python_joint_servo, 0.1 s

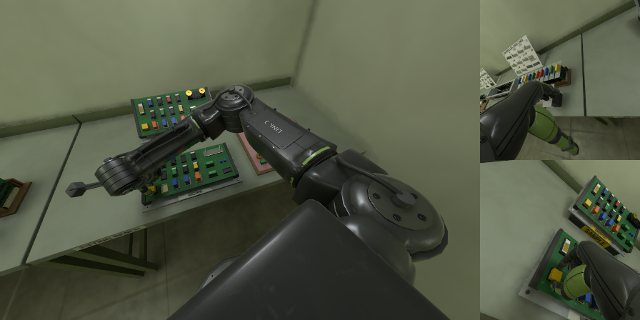R joints 88 7 -102 96 53 -88 111, 482 39 39, -3 3 -100, 96 -29 -3, 11, tips 15 28 124, 15 63 125, 7 45 63, -10 43 56, -22 42 51. L joints 67 73 -33 116 71 -99 43, 437 380 263, -1 -1 -100, -98 -20 1, 96, tips 15 12 123, 21 -106 124, 4 -106 125, -13 -107 122, -28 -104 102. Torso joints 369. Base. Head -36 51. Camera 84 -43 520, 51 -38 -77, -59 -80 0
right.servo_j([1.542, 0.126, -1.786, 1.675, 0.925, -1.532, 1.936])
right.gripper.move(0.011)
right.move_thumb(0.015, 0.028, 0.124)
right.move_index(0.015, 0.063, 0.125)
right.move_middle(0.007, 0.045, 0.063)
right.move_ring(-0.010, 0.043, 0.056)
right.move_little(-0.022, 0.042, 0.051)
left.servo_j([1.171, 1.274, -0.568, 2.018, 1.239, -1.736, 0.742])
left.gripper.move(0.096)
left.move_thumb(0.015, 0.012, 0.123)
left.move_index(0.021, -0.106, 0.124)
left.move_middle(0.004, -0.106, 0.125)
left.move_ring(-0.013, -0.107, 0.122)
left.move_little(-0.028, -0.104, 0.102)
torso.move(0.369)
base.move(0.000, 0.000, 0.000)
head.move(-0.637, 0.884)

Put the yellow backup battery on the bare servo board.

right.servo_j([1.555, 0.134, -1.773, 1.687, 0.938, -1.542, 1.926])
right.gripper.move(0.015)
right.move_thumb(0.015, 0.026, 0.124)
right.move_index(0.015, 0.066, 0.125)
right.move_ring(-0.011, 0.043, 0.055)
right.move_little(-0.021, 0.041, 0.051)
